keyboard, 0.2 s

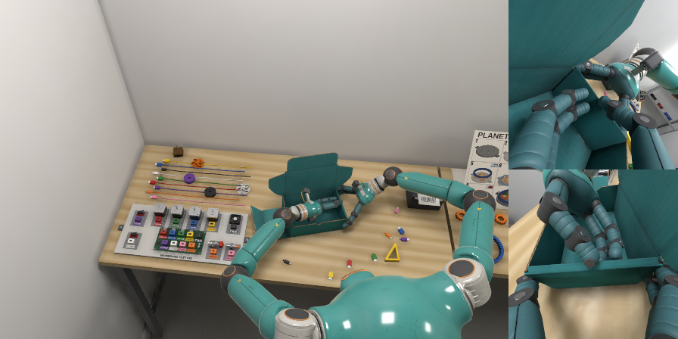R 276 1364 966, -78 60 -15, -16 3 99, 126, tips 0 -80 142, 12 82 141, -12 78 144. L 263 1333 973, 88 22 43, 45 -71 -55, 13, tips 0 16 146, 12 -15 147, -12 -12 146. Base. Camera 1406, -3 76 65, 100 3 0

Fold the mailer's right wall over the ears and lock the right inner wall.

L> f1 x2 middle 0 -2 0
